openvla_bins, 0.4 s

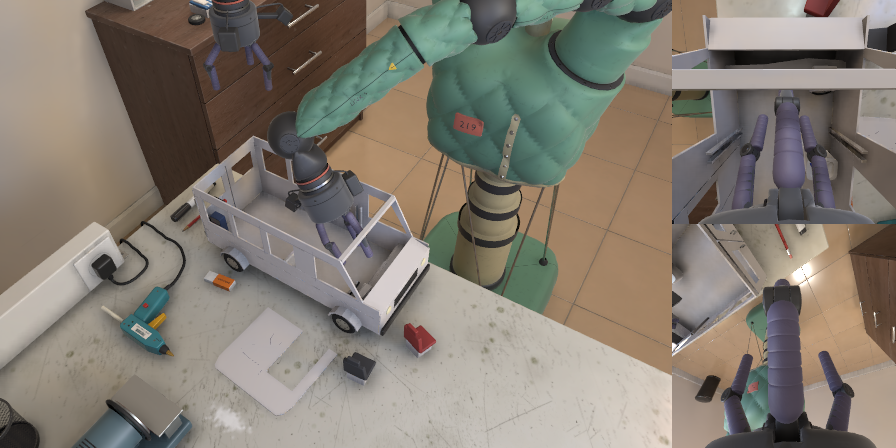R -175 -277 1072, 4 67 74, -83 -39 40, 102. L 35 47 1005, 44 78 45, -17 56 -81, 48. Camera 874, -4 -67 -74

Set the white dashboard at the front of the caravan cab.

128 128 128 128 128 128 255 102 78 97 143 111 143 176
